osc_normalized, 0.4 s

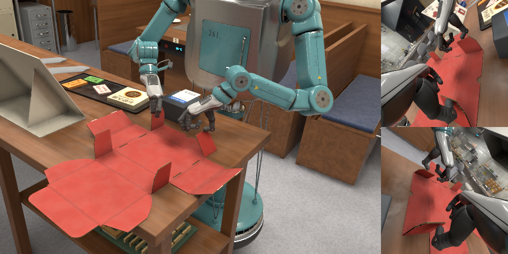R 422 -82 72, 6 2 -100, 65 76 6, 28, tips 17 17 107, 16 77 108, 6 43 74. L 421 90 66, 6 -2 -100, -71 70 -5, 28, tips 16 -17 106, 16 -77 107, 6 -43 75. Base. Camera 1260 601 630, -74 -47 -48, -57 82 6

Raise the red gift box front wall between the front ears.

[0.384, -0.184, 0.213, -0.077, -0.215, 0.441, 0.41, -0.007, 0.002, 0.004, 0.000, 0.000, 0.000, 0.000, 0.000, 0.000, -0.059, 0.004, 0.332, 0.020, 0.034, -0.323, 0.42, 0.000, 0.000, 0.000, 0.000, 0.000, 0.000, 0.000, 0.000, 0.000, 0.000, 0.000, 0.000]
